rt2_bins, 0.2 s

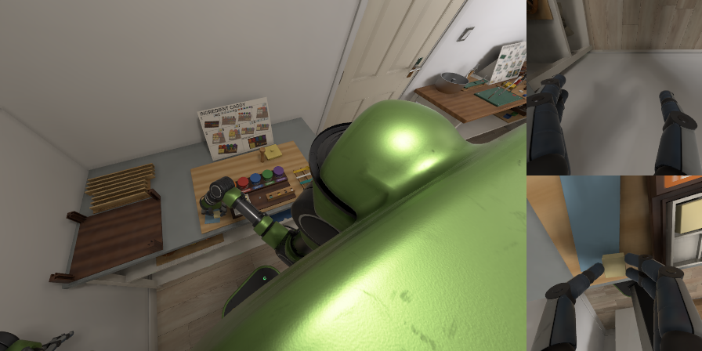R 484 -124 60, 0 0 -100, -56 -83 0, 28, tips 0 -23 145, 12 22 147, -12 23 147. L 407 530 83, 11 8 -99, -86 50 -6, 126, tips 0 75 145, 12 -74 147, -12 -74 147. Base. Head -45 55. Camera 85 -49 871, 40 -40 -82, -70 -71 0

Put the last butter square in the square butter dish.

0 109 96 135 128 128 141 228 128 128 128 128 128 128 128 128 128 128 128 128 128 128 128 0 128 128 128 128 128 128 128 128 128 128 128 128 128 128
